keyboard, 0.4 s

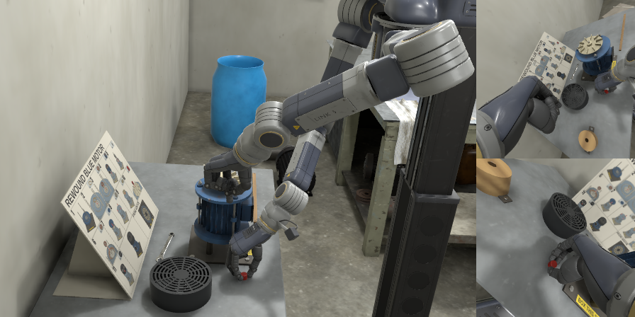R 63 882 1167, 1 100 0, -97 1 -24, 10, tips 16 33 124, 24 58 125, 6 58 125, -10 41 58, -21 40 53. L 13 574 1014, 0 100 0, 69 1 -72, 0, tips 21 -44 80, 17 -48 125, 6 -44 74, -10 -40 66, -22 -39 59. Base. Camera 898, 2 43 90, 100 -5 0

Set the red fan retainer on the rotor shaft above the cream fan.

R> a1 r61 s2 q2 x10 thumb -1 2 -1 ring 0 1 -1 little 0 1 -2
